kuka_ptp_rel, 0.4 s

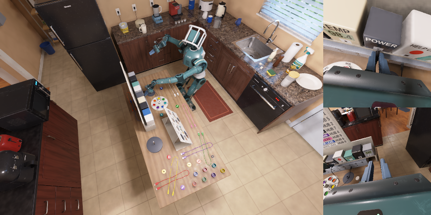R joints 87 68 -65 130 46 -76 63, 515 -261 348, 91 -1 -42, 0 -100 0, 21. L joints 95 19 -115 50 79 -42 47, 756 196 134, 67 2 -74, 4 -100 1, 11. Torso joints 385. Base. Camera 826 1311 1508, -12 -52 -84, -94 34 -8

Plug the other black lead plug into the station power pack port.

R: PTP_REL {A1 -0.05, A2 -0.08, A3 -0.05, A4 -0.16, A5 -0.05, A6 0.07, A7 -0.05}
L: PTP_REL {A1 -1.85, A2 -2.62, A3 1.74, A4 -6.44, A5 2.40, A6 0.07, A7 -5.25}
L: GRIP(0.0)
